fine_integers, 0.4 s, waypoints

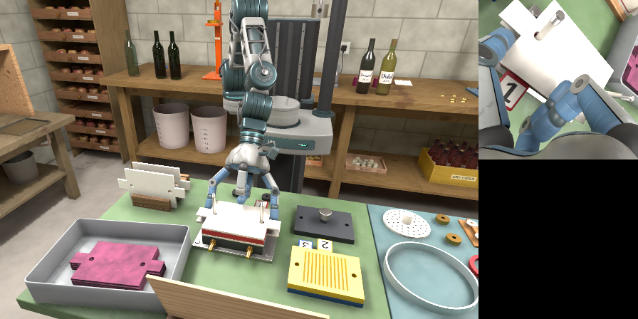R 560 -41 66, 62 -1 -79, -2 -100 0, 141, tips 0 -82 159, -23 0 97, 0 79 158, 14 0 130. Base. Camera 1117 77 510, -86 -19 -48, -22 98 1
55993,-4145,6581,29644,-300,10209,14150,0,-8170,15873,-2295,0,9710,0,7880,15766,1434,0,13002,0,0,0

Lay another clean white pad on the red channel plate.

56007,-4109,6596,29639,-289,10209,14298,0,-9146,15901,-2371,0,9842,0,7580,16197,1667,0,12769,-3,0,-2
